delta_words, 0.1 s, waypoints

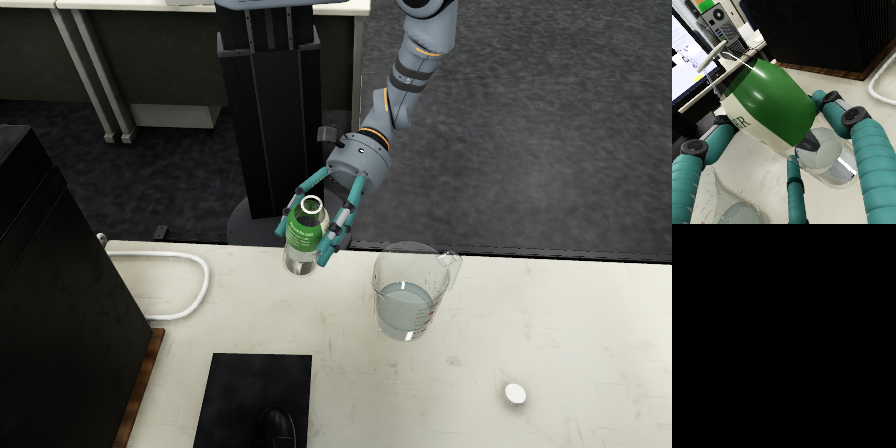R -44 577 473, -49 32 -81, -87 -22 44, 89. Camera 737, 0 74 67, 100 0 0

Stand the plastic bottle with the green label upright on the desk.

R left 14 down 20 near 14 tipnear 7 cw 2 tipright 4 close 4
